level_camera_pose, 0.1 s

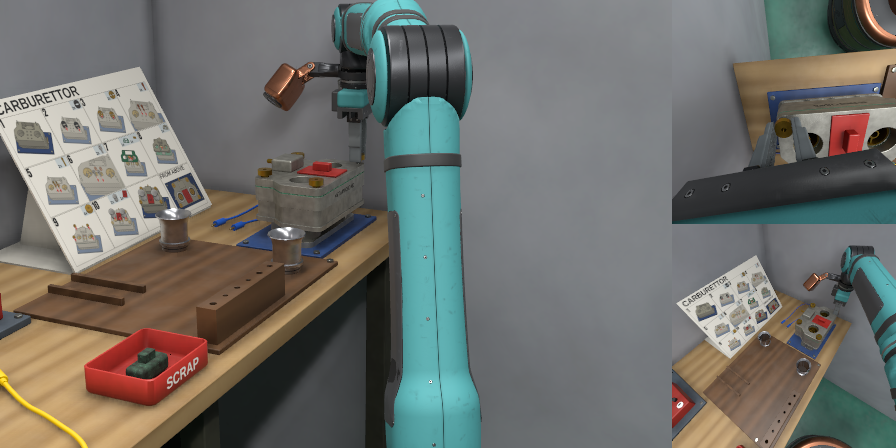R 38 414 1754, 0 100 0, -27 0 -96, 22. Camera 539, 0 30 95, 100 0 0
R510604688500600500473500404022

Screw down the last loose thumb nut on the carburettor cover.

R510604688500600500427500432000
